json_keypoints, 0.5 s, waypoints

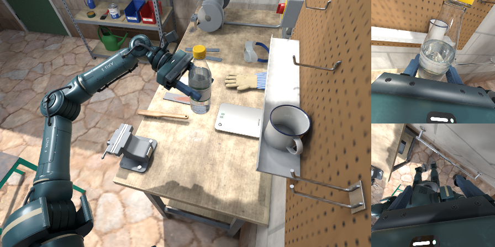R 283 -169 535, 0 0 -100, 0 -100 0, 110. L 540 320 439, 46 -84 -31, -88 -48 1, 58. Camera 326 -38 869, 22 53 -82, 87 -48 -8
{"right": {"points": [283.0, -169.3, 655.2, 283.0, -104.3, 535.2, 283.0, -234.3, 535.2]}, "left": {"points": [484.9, 420.6, 475.3, 505.4, 301.6, 438.8, 573.7, 339.1, 438.2]}}

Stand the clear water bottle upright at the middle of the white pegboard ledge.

{"right": {"points": [282.8, -169.6, 655.2, 282.8, -104.5, 535.2, 282.8, -234.5, 535.2]}, "left": {"points": [591.3, 328.0, 559.4, 675.2, 242.3, 522.4, 709.3, 307.4, 522.3]}}
